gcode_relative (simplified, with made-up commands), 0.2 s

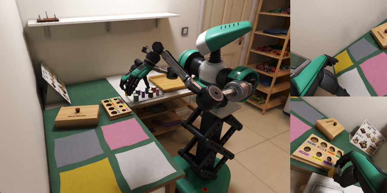R 401 -500 130, -1 0 -100, 96 -26 -1, 19, tips 16 31 124, 24 63 125, 6 66 125, -10 43 56, -22 42 51. L 565 -4 376, 0 1 -100, -100 0 0, 96, tips 15 12 123, 21 -106 124, 4 -106 125, -13 -107 122, -28 -104 102. Base. Camera 992 795 815, -45 -76 -47, -86 50 0

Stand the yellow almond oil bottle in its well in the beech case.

T1 G91 G1 X27.1 Y22.8 Z-0.9 A-0.4 B-0.2 C1.2 S4.2
